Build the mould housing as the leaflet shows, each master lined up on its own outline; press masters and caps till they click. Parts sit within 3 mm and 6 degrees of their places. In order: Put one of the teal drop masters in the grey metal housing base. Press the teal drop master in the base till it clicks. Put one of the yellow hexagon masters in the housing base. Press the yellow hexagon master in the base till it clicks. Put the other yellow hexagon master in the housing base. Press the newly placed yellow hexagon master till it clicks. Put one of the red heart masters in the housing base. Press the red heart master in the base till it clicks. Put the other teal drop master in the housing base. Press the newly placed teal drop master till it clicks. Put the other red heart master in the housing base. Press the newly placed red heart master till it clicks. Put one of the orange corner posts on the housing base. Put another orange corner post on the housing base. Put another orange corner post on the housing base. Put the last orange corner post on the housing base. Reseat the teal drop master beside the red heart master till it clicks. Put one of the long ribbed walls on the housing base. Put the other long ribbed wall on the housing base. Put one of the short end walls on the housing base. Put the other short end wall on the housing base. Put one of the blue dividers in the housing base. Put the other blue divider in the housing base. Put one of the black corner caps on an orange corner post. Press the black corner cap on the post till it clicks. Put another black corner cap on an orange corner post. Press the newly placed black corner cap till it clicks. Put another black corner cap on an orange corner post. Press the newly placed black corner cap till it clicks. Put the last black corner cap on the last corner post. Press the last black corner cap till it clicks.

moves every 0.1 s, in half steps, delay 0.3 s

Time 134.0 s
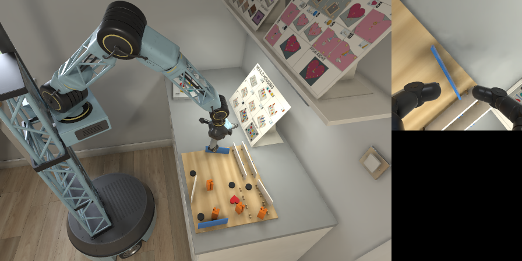C546 R535725442512597519551478583046t500464658i530624657m500534660r470624657e453571408

R540500368
R540500368500500498500
R539500375
R534500387502500498500
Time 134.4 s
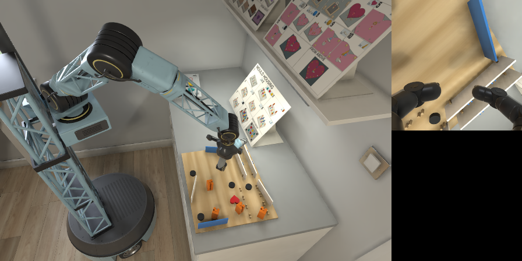C546 R543725418512597520551476583046t500464658i530624657m500534660r470624657e451578391

R529500410
R519500437
R510500465
R503500486
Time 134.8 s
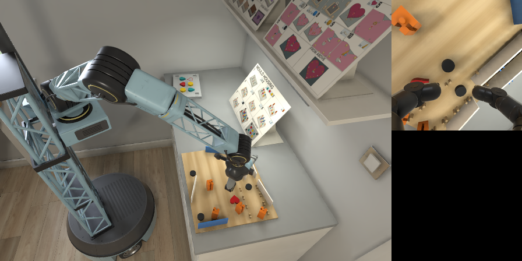C546 R551725393513597522551475582046t500464658i530624657m500534660r470624657e450588378

hold
hold
hold
R500510500
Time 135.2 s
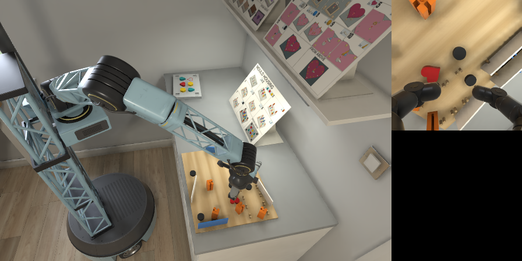C546 R554725384513597522551474582046t500464658i530624657m500534660r470624657e450592375

R502524498
R502542498
R502552498
R500552500500500498500
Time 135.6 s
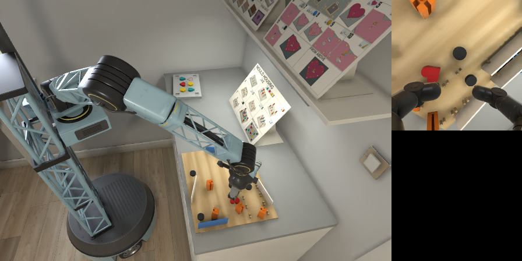C546 R554726384513597522551475582046t500464658i530624657m500534660r470624657e450592375

R500540500
R498528500
R500516500
R500508502
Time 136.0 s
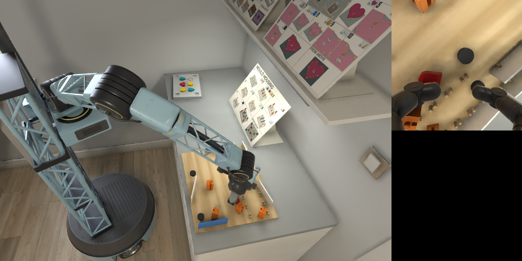C546 R555736383513597522551474582046t500464658i530624657m500534660r470624657e453598374

R500504502t500499501
hold
hold
R490504510
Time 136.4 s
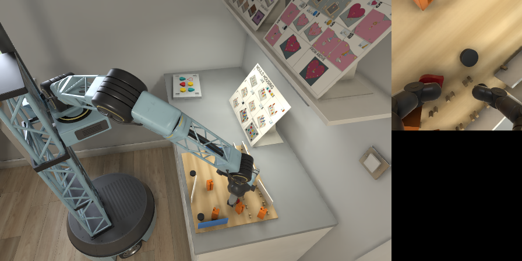C546 R554738383514597522551474582045t500465657i530624657m500534660r470624657e454600373

R481504518
R472504524
R471504526
R467504527
R467504527t500498501e486484497
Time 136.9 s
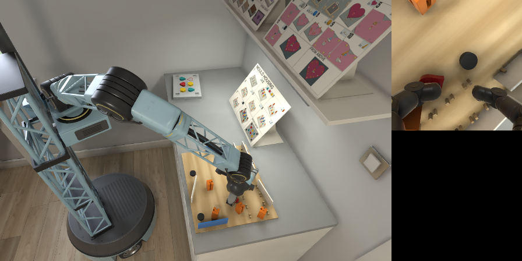C546 R553738385514597521551475582045t500465657i530624657m500534660r470624657e453598374

R467504529e486484497
R469504528
R469504528
R469504528
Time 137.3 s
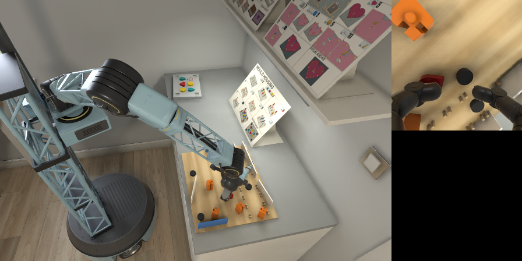C546 R547738390514597521551475583045t500465658i530624657m500534660r470624657e451594375

R470504526
R473504520
R483504513
R492502506
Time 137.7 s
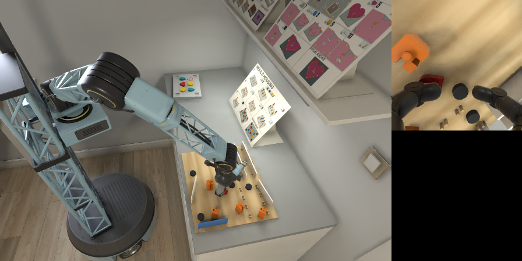C546 R542738394514597521550475582046t500464657i530624657m500534660r470624657e449590376

R498490502t500498502
R500474502
R500452500t500499500
R498442500500502502500t500501499
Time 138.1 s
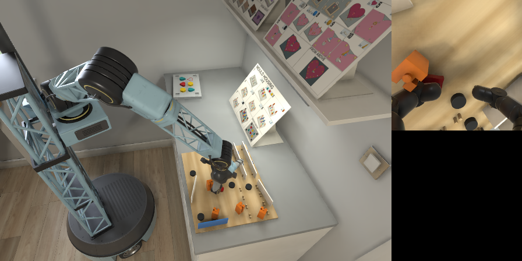C546 R538738398514597521551475582046t500464658i530624657m500534660r470624657e448588377

R494450492495502505500
R487468487488504509500
R479484477478508514500
R474494470473510519500
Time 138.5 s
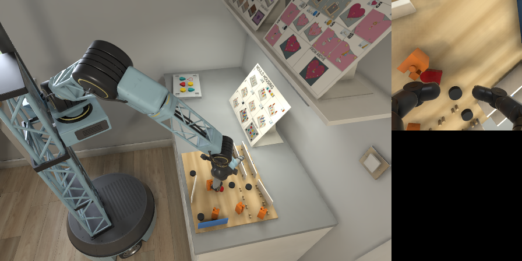C546 R537730398514597521551475582047t500463659i530624657m500534660r470624657e445582378

R478498472476508517500
R484500478480506514500
R491500486
hold
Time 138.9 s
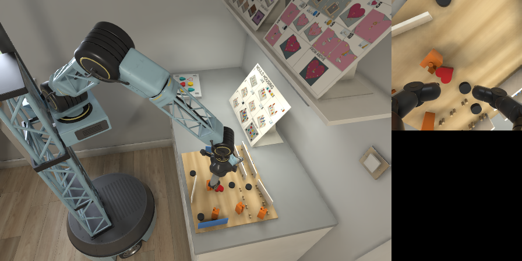C546 R533726393506599509556489582046t500464658i530624657m500534660r470624657e447576388

hold
hold
hold
R500512502
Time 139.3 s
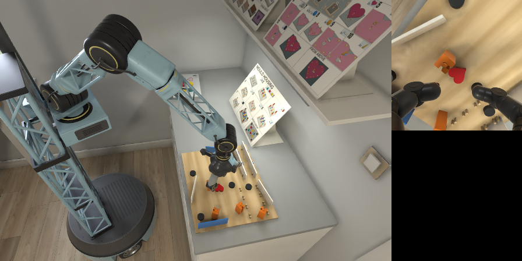C546 R531726390500600501559499581046t500464658i530624657m500534660r470624657e450574394

R500526502
R500548502
R500562500
R500566500
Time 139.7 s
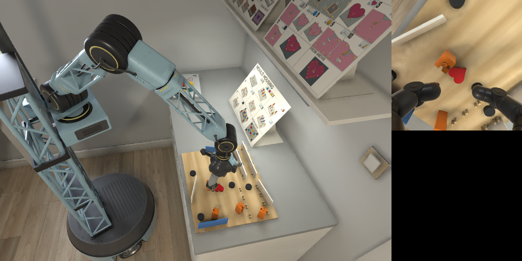C546 R531727390500600500559500581046t500464658i530624657m500534660r470624657e450575395

R500556500
R500538500
R498522500
R500510500
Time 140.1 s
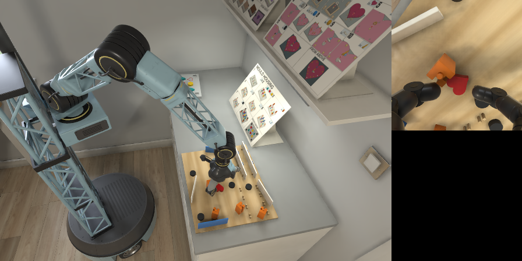C546 R531738390500600501559500581046t500464658i530624657m500534660r470624657e455581394

hold
hold
Rt500502500m500497500
Rt500504500m500495500
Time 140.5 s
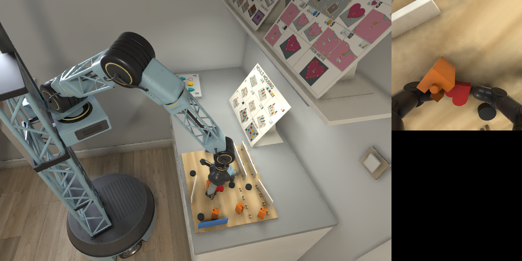C546 R531744390500600500559500581046t500464658i530624657m500534660r470624657e458585393

hold
Rt500504500m500496500
Rt500506500m500496500
Rm500496500
Rt500501500m500499500
Ri500499501m500498499r500499501
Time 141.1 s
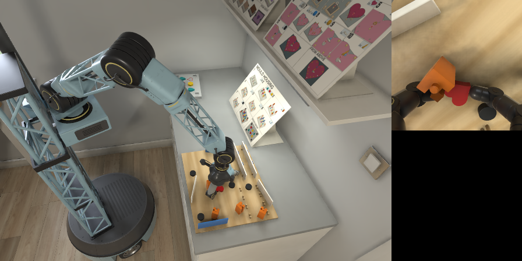C546 R531744390500600500559500581039t500467658i530624657m500529660r470624657e458585393

Rt500501499i500495504m500495498r500494505
Rt500503499i500493506m500494498r500493506
Rt500504499i500492506m500493498r500492506
Ri500492506r500492506
Ri500492506r500492506
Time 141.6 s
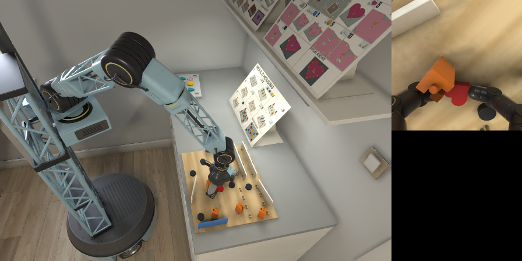C546 R531744390500600500559500581034t500469658i530623659m500527659r470623658e458585393

Rt500505498i500492506r500492506
R497502497498500502500i500492506r500492505
R497502497t500504498i500492505r500492505
R497496497t500503499i500492505m500495498r500492505
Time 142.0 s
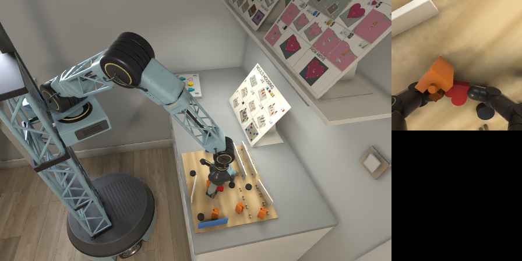C546 R532744390501600501559498581033t500470658i530616664m500526659r470616664e457585393

R498484498i500492505m500495499r500492505
R498462498t500502500i500492505m500496499r500492505
R500440500i500492504r500494504e478464507
R500428502i500497502r500498502
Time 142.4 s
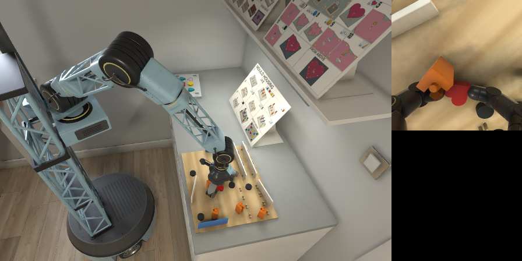C546 R531743390501600501559498581032t500470657i530611667m500526660r470610668e457584393

R496434507500498502500i500501500r500501500
R495450532500494502500i500503498m500496499r500503498
R491464557500488500500i500503498r500503498
R485480591500482500500t500502499i500503498m500497499r500503498
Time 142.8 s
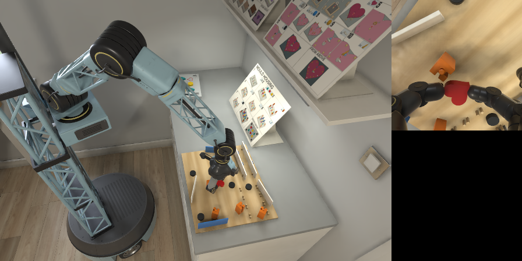C546 R531731390501600500559500581033t500470658i530604672m500526660r470604672e453578394

R481490612500476500500
R477498630502472502500i500502499r500502499
R476500634502472500500i500502499r500502499
R475500636502472500500
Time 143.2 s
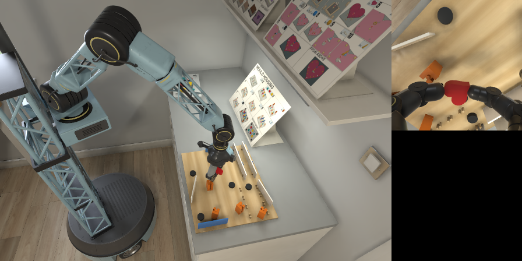C546 R529725403501600500551500586033t500470658i530607670m500526660r470607670e450571399

R477500638502472500500
R477500638502472500500e510492556
R475500636502472500500e510494554
R476500634502472500500e512496556
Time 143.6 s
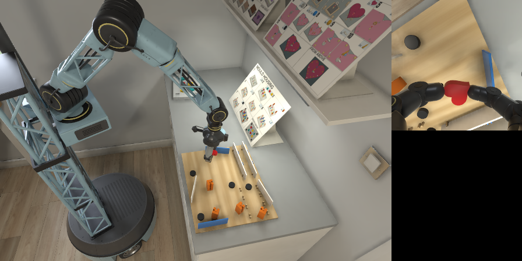C546 R524725430500600501532499595033t500470658i530610668m500526660r470610669e451567411

R477498636502472500500e513498560
R475500636500472500500e513502562
R475500636502472500500e513504562
R475500636502472500500e514506563
